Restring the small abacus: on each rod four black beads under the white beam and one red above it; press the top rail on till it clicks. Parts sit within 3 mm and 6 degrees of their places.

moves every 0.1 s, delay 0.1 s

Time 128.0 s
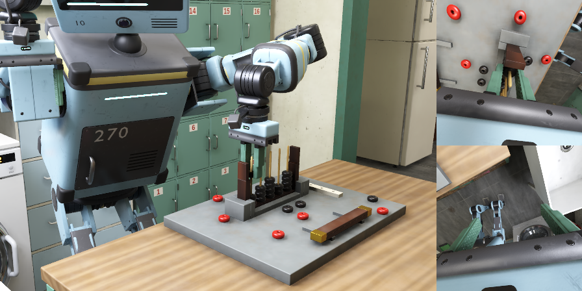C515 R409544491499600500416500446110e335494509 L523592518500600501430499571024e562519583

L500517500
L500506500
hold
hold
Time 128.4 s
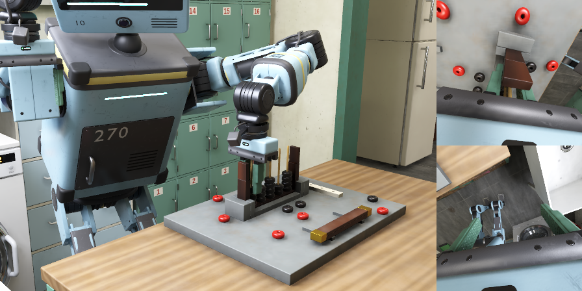C515 R409544491499600500416500446110e335494509 L523599518500600501430499571024e562523581

L500500500500500500516
hold
hold
hold
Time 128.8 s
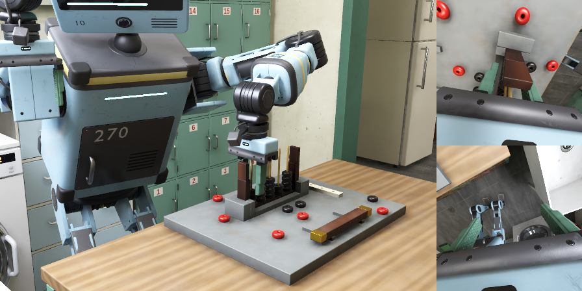C515 R409544491499600500416500446110e335494509 L523599518500600500430499571040e562523581

L500497500
L500485500
L500471500500498500500
L499459501500493500500
L497454503500487500500e494476510
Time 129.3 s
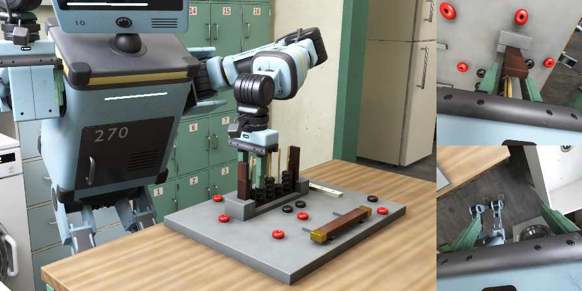C515 R409544491499600500416500446110e335494509 L523593518500600500429500571040e562521582

L495461506500475500500e493475510
L493473509500465500500e494479510
L492488509500460500500e497488507
L493501509500458500500e501500503
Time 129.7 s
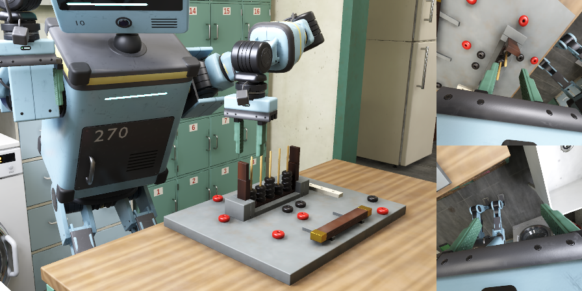C515 R408544491500600500416500446110e335494509 L521576520500600500409500542040e559511587

L493512509500458501500
L493521509500458501500
L493530509500458500500
L492538509501460500500e502510493
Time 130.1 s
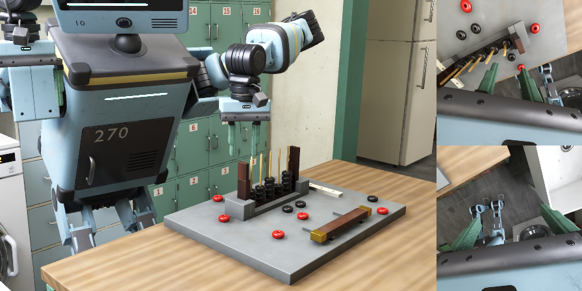C515 R409544491499600500416500446110e335494509 L518580524500600500402499480040e560511588

L494544507500466500500e505520490
L496547505500474500500
L497540503500484500500
L499530502500492500500
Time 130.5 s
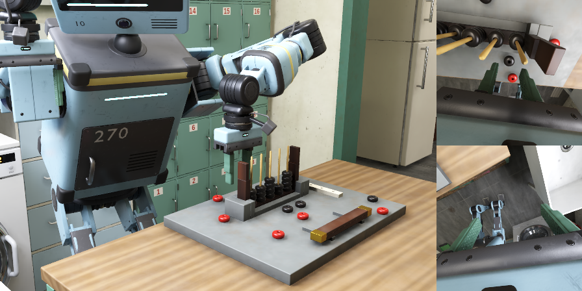C515 R409544491500600500416500446110e335494509 L516599527500600500424500435040e561518584

L500516501
hold
L500500500
hold
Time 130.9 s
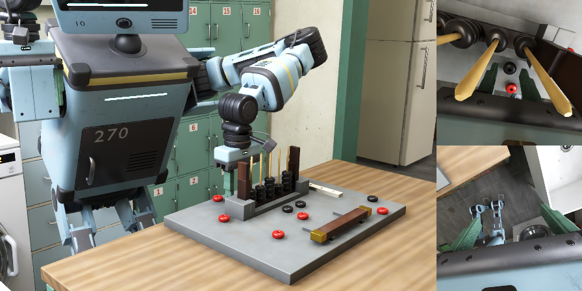C515 R409544491499600500416500446110e335494509 L515607528500600500429500429040e562522582

L500500500
L499504500
L498509500
L498510500
L499509500
